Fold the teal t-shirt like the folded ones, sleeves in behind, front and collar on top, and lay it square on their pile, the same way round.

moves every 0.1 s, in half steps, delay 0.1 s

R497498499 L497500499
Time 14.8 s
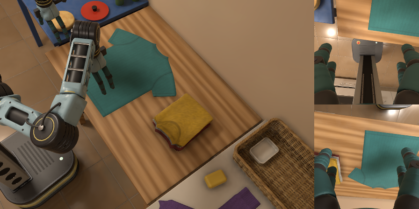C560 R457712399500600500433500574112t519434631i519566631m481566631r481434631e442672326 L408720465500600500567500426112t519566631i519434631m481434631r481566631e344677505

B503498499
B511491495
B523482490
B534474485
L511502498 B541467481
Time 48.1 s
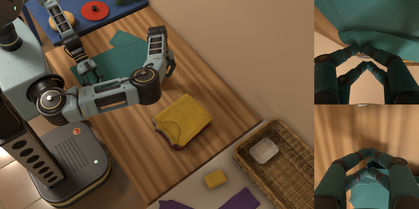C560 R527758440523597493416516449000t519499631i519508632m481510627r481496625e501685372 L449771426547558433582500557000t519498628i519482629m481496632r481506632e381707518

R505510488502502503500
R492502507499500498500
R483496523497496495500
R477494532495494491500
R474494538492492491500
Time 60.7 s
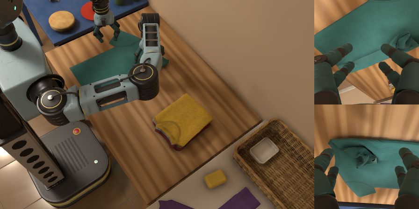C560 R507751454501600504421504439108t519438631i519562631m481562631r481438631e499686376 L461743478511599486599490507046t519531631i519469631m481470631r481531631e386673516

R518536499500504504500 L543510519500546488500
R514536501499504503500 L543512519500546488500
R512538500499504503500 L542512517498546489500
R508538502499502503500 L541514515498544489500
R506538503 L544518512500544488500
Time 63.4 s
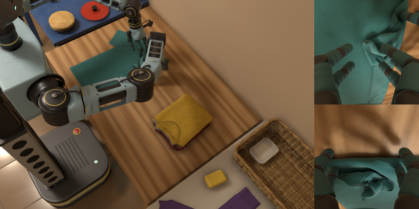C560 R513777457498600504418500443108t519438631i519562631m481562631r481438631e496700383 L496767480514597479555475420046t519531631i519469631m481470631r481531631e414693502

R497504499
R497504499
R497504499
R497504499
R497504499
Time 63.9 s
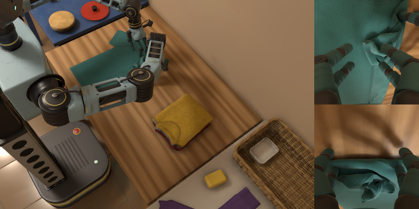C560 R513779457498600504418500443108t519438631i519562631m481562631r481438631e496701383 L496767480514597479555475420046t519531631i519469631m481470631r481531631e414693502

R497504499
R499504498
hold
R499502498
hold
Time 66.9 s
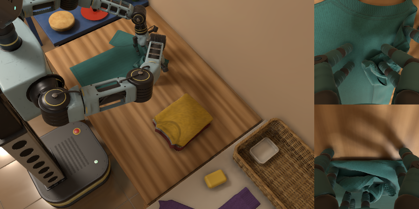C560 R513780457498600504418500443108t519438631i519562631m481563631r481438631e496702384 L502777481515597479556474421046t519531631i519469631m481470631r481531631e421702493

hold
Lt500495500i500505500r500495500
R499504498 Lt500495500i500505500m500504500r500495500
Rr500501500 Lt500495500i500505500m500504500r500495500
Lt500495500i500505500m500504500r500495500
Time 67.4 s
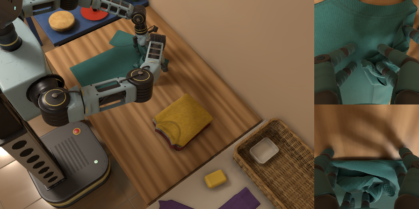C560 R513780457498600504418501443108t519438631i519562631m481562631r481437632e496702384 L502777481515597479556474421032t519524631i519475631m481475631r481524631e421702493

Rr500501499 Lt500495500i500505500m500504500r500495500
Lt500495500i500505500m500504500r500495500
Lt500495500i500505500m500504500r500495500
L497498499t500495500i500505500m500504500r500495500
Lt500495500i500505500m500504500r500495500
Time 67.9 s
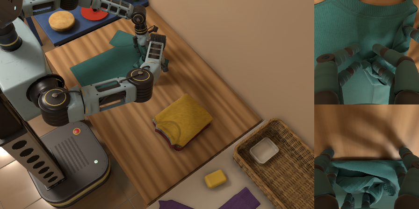C560 R513780457498600504418500443108t519438631i519562631m481562631r481438631e496702384 L502777481515597479556474421017t519516631i519483631m481481631r481517631e421702493

Lt500495500i500505500m500504500r500495500
Rm500497501 Lt500495500i500505500m500504500r500495500
Lt500495500i500505500m500504500r500495500
Rr500501501 Lt500495500i500505500m500504500r500495500
Lt500495500i500505500m500504500r500495500
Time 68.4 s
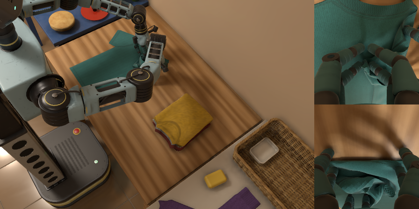C560 R513780457498600504418500443108t519438631i519562631m481562631r481438631e496702384 L502777481515597479556474421002t519508631i519490631m481487631r481510631e421702494

Lt500495500i500505500m500504500r500495500
Lt500495500i500505500m500504500r500495500
Lt500495499i500506499m500505500r500495499
Lt500495499i500508499r500494499
Rm500496501r500502500 Lm500506499r500494499
Lm500507499
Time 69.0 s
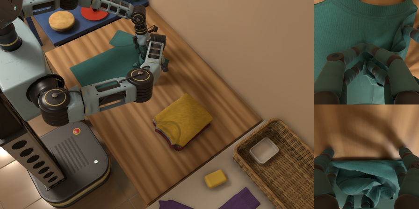C560 R513780457498600504418500443108t519438631i519562631m481562631r481438631e496702384 L502777481515597479556474421000t519505633i519492633m481490632r481506632e421702494

Lt500493497i500511495m500509497r500492496
Rr500502501 Lt500483491i500524486m500522488r500478487
Lt500475484i500537474m500535477r500465475
Rm500496502 Lt500470479i500542465m500541468r500459466
Li500542465
Lr500459466
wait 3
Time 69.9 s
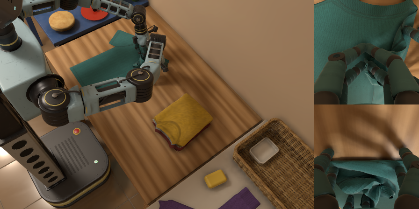C560 R513780457498600504418500443108t519438631i519562631m481562631r481438631e496702384 L502777481515597479556474421000t519503632i519494633m481492632r481506633e421702494

Rm500496501
hold
Lr500458465
hold
hold
hold
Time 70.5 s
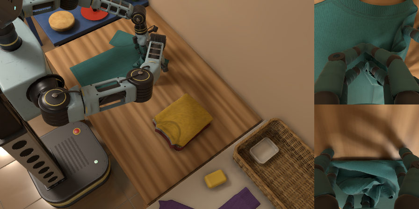C560 R513780457498600504418500443108t519438631i519562631m481562631r481438631e496702384 L502777481515597479556474421000t519503632i519494633m481492631r481506633e421702494

hold
Lm500538470
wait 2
Rm500496501
hold
L497498502499500498500
L494496506495500496500
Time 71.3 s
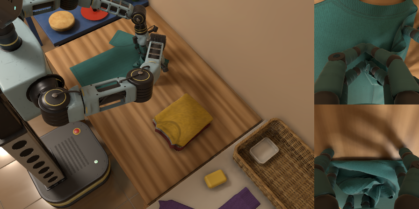C560 R513780457498600504418500443108t519438631i519562631m481562631r481438631e496702384 L502777481515597479556474421000t519503632i519494633m481493631r481506633e421702494

L490494510492500493500
L486494512489500493500
Rr500503501 L484494516485502490500
L482496517482502489500
L481496520481500488500
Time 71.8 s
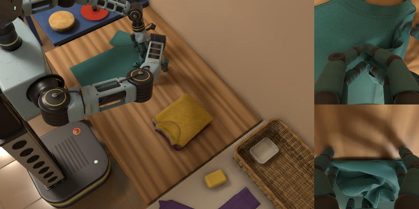C560 R513780457498600504418500443108t519438631i519562631m481562631r481438631e496702384 L501776483519594472554466423000t519503632i519494633m481493631r481506633e417702498

L480498521481500488500
L481496523480500486500
L478498522480500486500
L480500521480500486500
L481502520481500488500
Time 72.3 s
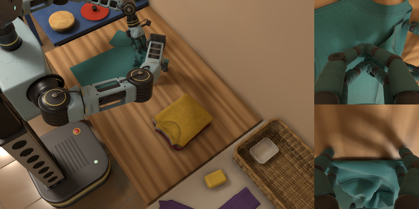C560 R513780457498600504418500443108t519438631i519562631m481562631r481438631e496702384 L497775487528588460550452428000t519503632i519494633m481494631r481506633e409705505

L482504517481500488500
L484506516481500488500
L485506513484500488500
L487506514485500490500
L490504510489500493500
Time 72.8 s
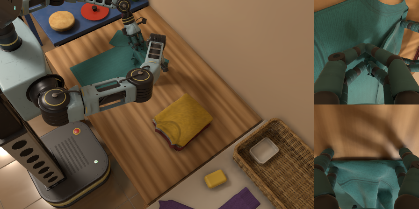C560 R513780457498600504418500443108t519438631i519562631m481562631r481438631e496702384 L494776490535579450545439435000t519503632i519494633m481494631r481506633e403709508

R498502497 L492504507
hold
hold
R499504498
Rm500497501
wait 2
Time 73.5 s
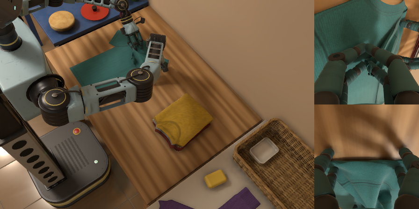C560 R513780457498600504418500443108t519438631i519562631m481561631r481438631e496702384 L493777492537576447544436437000t519503632i519494633m481494631r481506633e401711508

Rm500498501
hold
Rr500502500 L499498498
hold
Rr500501500
hold
Rr500501501
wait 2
R498502497 Lt500474482i500539468m500535473r500461469
L498496501t500490492i500522485m500518488r500479485
L497492502t500512498i500495496m500494498r500506496
Rr500501500 L495490503t500517499i500482498m500483500r500517498
L495488503t500518501i500482500m500480501r500519499
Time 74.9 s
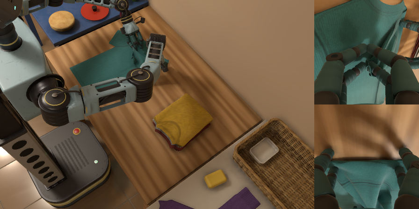C560 R513780457498600504418500443108t519438631i519562631m481561631r481438631e496702384 L493776492537576447544436437000t519509630i519493630m481491629r481510631e401711509

L495490503r500514500
Rm500499500 L497490502m500494501r500506501
R499498498499500498500 L497490502m500500501r500501500
R496482498496500498500 L495488503502498503500
R494462497 L492484507503496505500m500501500r500499500
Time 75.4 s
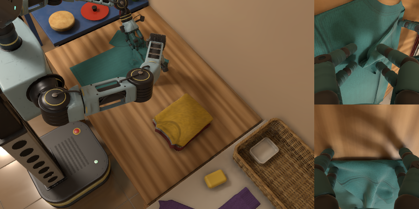C560 R513780457498600504418500443108t519438631i519562631m481561631r481438631e496702384 L493774493537576447544436437031t519524631i519476631m481475631r481525631e400710509

R490446494495500496500 L489478509507496508500
R484438493495500496500m500501500r500499500 L487474510508494509500e499470510
R477438492495500496500r500499500 L485470511510494513500
R472444491 L485472513510492513500
R475462493497500499500
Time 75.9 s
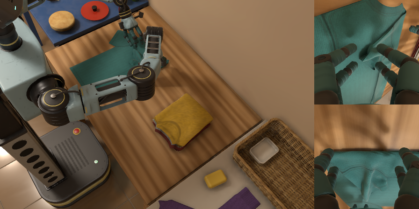C560 R510769456501600501418501443108t519438631i519562631m481562631r481438631e497696382 L490770495534581452550441436031t519524631i519476631m481476631r481524631e398706512

L493488504
L497494502501498502500
hold
R499498498
hold
R485490497t500512500i500489500m500488500r500512500 L496494500502498503500
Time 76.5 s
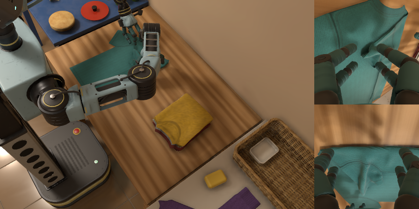C560 R508766456501600500418500443108t519438631i519562631m481562631r481438631e498694381 L490768496532583455553444436031t519524631i519476631m481476631r481524631e398703513

R459474496 L491486505507496508500
R431462496t500511500i500490500m500489500r500511500 L485480511510492513500
R408456497t500511500i500490500m500489500r500511500 L481478515511490515500
R392460500t500512500i500490500m500489500r500511500 L480480518512488516500
R384468502t500511500i500490500m500489500r500511500 L479482519513488515500
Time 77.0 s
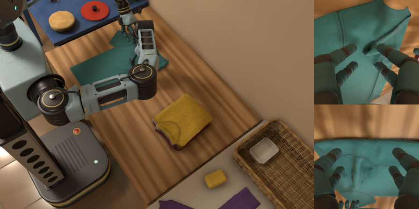C560 R499761455501600500418501443080t519453631i519549632m481548631r481451631e498691380 L488766498529586459559450436032t519524631i519476631m481476631r481524631e397700513

R382478503t500512500i500490500m500489500r500511500 L479486519514486517500
R384488507t500512500i500490500m500489500r500511500 L477486520514486517500
R385496509t500507500i500489500m500488500r500512500 L477486520514486517500
R384500511t500505500i500489500m500495500r500505500 L475488521514484517500
R383502514t500503500i500494500m500494500r500506500 L475488521513484515500
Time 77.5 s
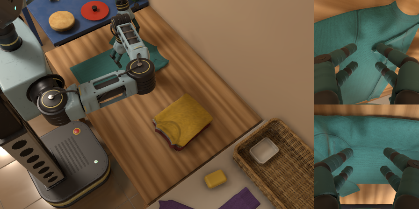C560 R476757456501600500418501443047t519471631i519534632m481532632r481468632e496688384 L484763503522593470569463438032t519524631i519476631m481476631r481524631e397694514

R383504517t500501499i500498499m500498499r500502499 L475490521513484515500
R384504519t500506499i500492498m500490498r500509498 L475490521513484515500
R385506520t500501500i500497500m500498500r500502500 L476494518514484517500
R390506522i500499500e456502560 L476494518514486517500
R395508522 L476496518515486514500
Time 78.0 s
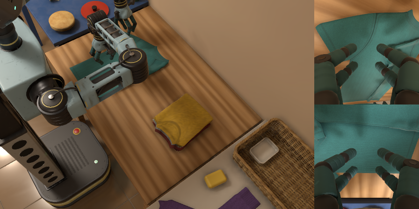C560 R453758460501600499418501443032t519476631i519525631m481524631r481476630e490689395 L479762508515597480579476444032t519524631i519476631m481476631r481524631e396690515

R399508521 L476496518514486513500
R403510519t500499500m500501500 L475502517514484513500
R409514518 L476508514513486511500
R418520517 L477514513513486511500
R424528516 L479518512510486510500
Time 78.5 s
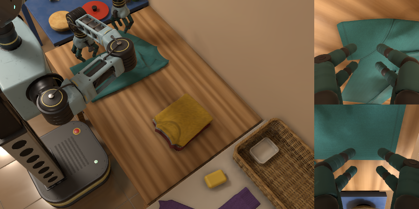C560 R433760465501600499418500443036t519474631i519526631m481526631r481474631e480690407 L474762512507599491587489451032t519524631i519476631m481476631r481524631e396687515

R430532515 L481520511509488508500
R439534514 L483520510509488508500
R445534513 L482520508508490507500
R459528510 L487516505507492505500
R475516505
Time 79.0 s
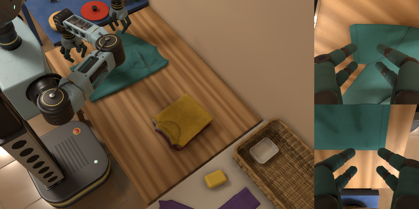C560 R419766468501600499418500443036t519474631i519526631m481526631r481474631e469694414 L470766515502600498591498458032t519524631i519476631m481476631r481524631e396688515

L496504500
hold
hold
hold
R498512497 L500510500
R498524497 L501524502
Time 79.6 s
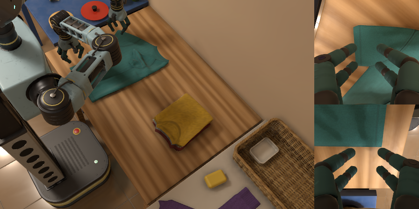C560 R416769469501600500418500443036t519474631i519526631m481526631r481474631e467696416 L469768515500600500592500460032t519524631i519476631m481476631r481524631e396688515

R499538498 L502540503
R500544500501500502500 L503548505
R500544500 L505548504500498500500
R499540498 L504542502
R498526497 L503528501
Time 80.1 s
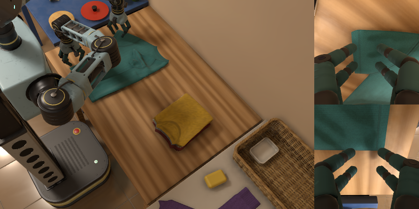C560 R416776470500600499418500443036t519474631i519526631m481526631r481474631e466699416 L469775517500600500592500460032t519524631i519476631m481476631r481524631e398692514

hold
L499504498
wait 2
R501500497
R501502497 L499500498
L499502498
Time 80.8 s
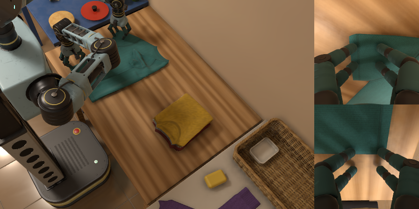C560 R416779469500600500418500443036t519474631i519526631m481526631r481474631e465701416 L470779517500600500592500461032t519524631i519476631m481476631r481524631e399694513

R499504498 L498504497
R499504498 L500504496
R499506498 L500504496
L499504498
R501506497
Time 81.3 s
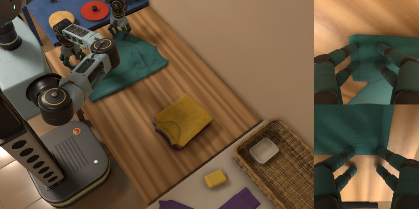C560 R416780469500600500418500443036t519474631i519526631m481526631r481474631e465701416 L470780517500600500592500461031t519524631i519476631m481476631r481524631e399694513

L499502498
hold
R499504498
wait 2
R501504497t500505500i500496500m500494500r500506500 L501504497t500495500i500504500m500505500r500495500
R503504501 L502504496
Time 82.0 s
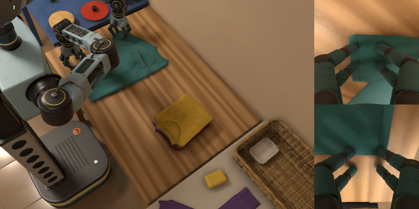C560 R416780469500600500418500443036t519474631i519526631m481526631r481474631e465701416 L470780517500600500592500461031t519524631i519476631m481476631r481524631e399695513

R505504501i500496500r500506500 L504502495t500495500i500504500m500505500
R505502501t500504500i500496500m500494500r500506500 L504502495t500495500i500504500m500505500r500495500
R507504500t500504501m500494500r500506500 L506504494t500495500i500504500m500505500
R508504502t500504501i500496501m500494500r500506500 L506504494t500495500i500504500m500505500r500496500
Rt500505500i500496501m500494500r500506500 L506502494t500495500i500504500m500505500r500496500
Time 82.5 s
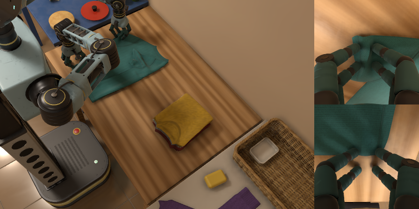C560 R417780470500600500418500443025t519481631i519522631m481517631r481484631e465701416 L471780517500600500592500461017t519516631i519482631m481483631r481517631e400695512

R506504503t500506500i500496500m500494500r500506500 L506504494t500495500i500504500m500504500r500496500
R506504503t500506500i500495500m500494500r500506500 L506504494t500495500i500504500m500504500r500496500
R506504503t500505500i500495500m500494500r500506500 L506504494t500495500i500504500m500504500r500496500
R505504501t500505500i500495500m500494500r500506500 Lt500495500i500504500m500504500r500496500
Rt500505500i500495500m500494500r500506500 Lt500495500i500504500m500504500r500496500
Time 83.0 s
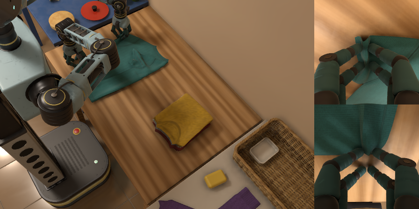C560 R418780471500600499418500443012t519488631i519516631m481508631r481492631e465701416 L472780516500600500592500461006t519509631i519487631m481489631r481511631e401695512

Rt500505500i500495500m500494500r500506500 Lt500495500i500499500m500504500r500496500
Rt500505500i500495500m500493499r500507499 L499504498t500495500m500505500r500495500
Rt500505500i500495500 Lt500494500m500505500r500495500
R501504497t500506500i500495500r500506498 L497504499t500494497i500510497m500509496r500491496
Ri500495500 L497504499t500484491i500527488m500525486r500475486
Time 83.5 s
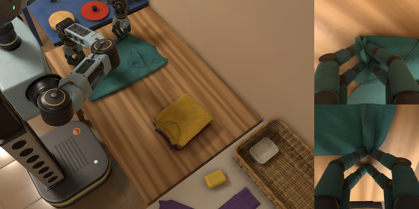C560 R418780471500600500418500443000t519495632i519511632m481507633r481494633e465701416 L472780516500600500592500461002t519503632i519485631m481491632r481509632e402695511

Rt500503499i500498499m500494498 Lt500476483i500540475m500537473r500463473
Rt500513493i500481491m500478489r500521489 Lt500473480i500541471m500539469r500460469
Rt500522486i500467480m500465476r500535476
Rt500529479i500459469m500457464r500543464 Lm500539470
Li500540472
Rt500529480i500460470 L499502498t500472481
R499502498504500502500 L499498498503504501500
R501498497505500504500 L499492498504506502500
R501496497507500505500 L499486498505508501500
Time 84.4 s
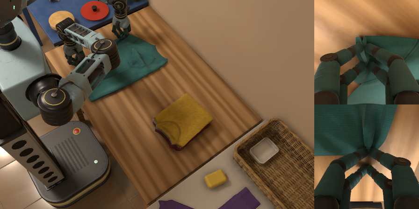C560 R418780471500600500418500443000t518496632i519511631m481505633r481496633e466701416 L472780516500600500592500461000t519504631i519487631m481492631r481508631e402695511

R501492495508500507500 L500480496505510501500
R500488493510500506500 L502476492505512501500
R500486493511500507500 L504472491506514503500
R504486491511500507500 L506470487506514503500
R506486490512500509500 L507470484507514505500
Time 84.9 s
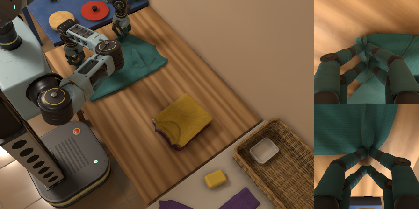C560 R418778471496600506418500443000t518496632i519511631m481505633r481496633e470700413 L473776515499600503589502454000t519504631i519487631m481492631r481508631e402693511

R506486490512500509500 L510468481508516502500
R507484489515500510500 L510466478509518504500
R508482486515500510500 L513466474509518504500
R509482483515500510500 L516466472509518504500
R510482481516500512500 L520466467509520504500
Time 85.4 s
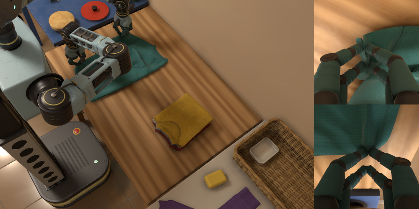C560 R420775469490598515418500443000t518496632i519511631m481505633r481496633e477699409 L475770512497600509583507445000t519504631i519487631m481492631r481508631e404689510

R511482480516500512500 L522468462509520504500
R510482478516500512500 L523470459509522504500
R512482477516500512500 L525472455509522504500
R514484476517500513500 L528476452509522504500
R515486473517500513500 L529478451510522506500
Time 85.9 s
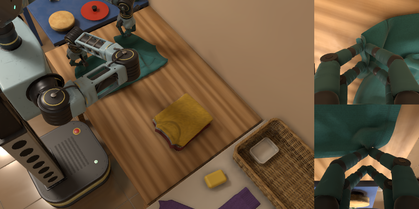C560 R422772466482595526418500443000t518496632i519511631m481505633r481496633e485698401 L479764505496599516574513434000t519504631i519487631m481492631r481508631e409686506

R516486472519500512500 L530482448510522506500
R515488470519500512500 L532486447512522505500
R516490472519500512500 L532490447511522503500
R515492473519500512500 L532494447511522503500
R515494473519500512500 L530500448509524504500
